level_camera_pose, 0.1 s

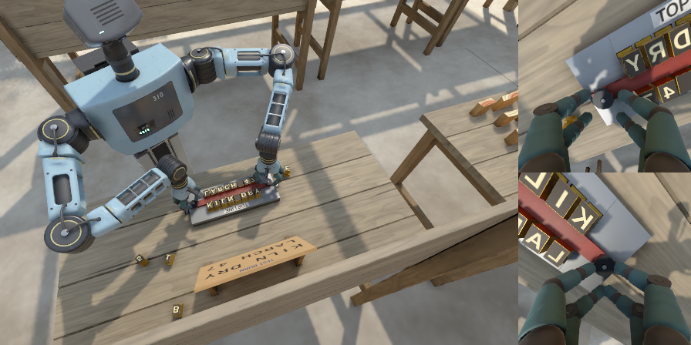R -278 875 446, 0 100 0, -48 0 -88, 22, tips 18 -19 130, 19 20 130, -19 5 130, -19 -5 130. L 24 872 540, 0 100 0, -99 0 17, 36, tips 18 26 131, 19 -26 131, -19 -26 131, -19 25 131. Base. Camera 1791, -1 84 55, 100 1 0
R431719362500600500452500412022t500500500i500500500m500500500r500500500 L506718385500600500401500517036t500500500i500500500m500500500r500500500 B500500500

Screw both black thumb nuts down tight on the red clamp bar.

R431719361500600500451500413007t501523491i495466480m500470478r500530478 L506719387500600500401500515026t500495500i500504500m500504500r500494500
